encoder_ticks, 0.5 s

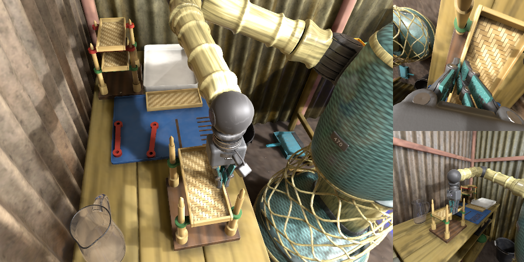R joints 109 36 81 122 105 84 6, 566 -24 167, -2 0 -100, 98 -20 -2, 6. Torso joints 432. Camera 792 303 766, -28 -61 -74, -93 38 4
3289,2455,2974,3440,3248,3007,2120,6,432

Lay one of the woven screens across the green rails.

3279,2457,2974,3444,3237,3006,2122,0,432
